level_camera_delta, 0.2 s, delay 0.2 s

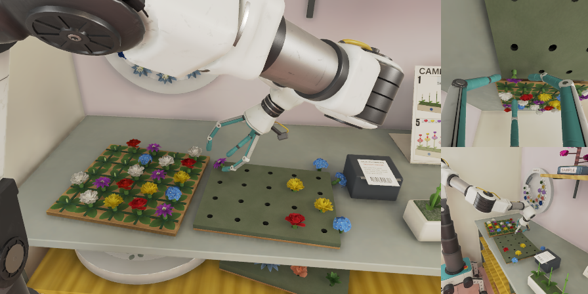R 8 546 847, -60 79 12, -54 -29 -79, 71, tips 0 -42 199, 37 21 199, -36 21 199. Base. Camera 604, 0 52 86, 100 -1 0

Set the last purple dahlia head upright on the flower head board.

R504483500496491460501t500500500i500501500m500500500 B500500500
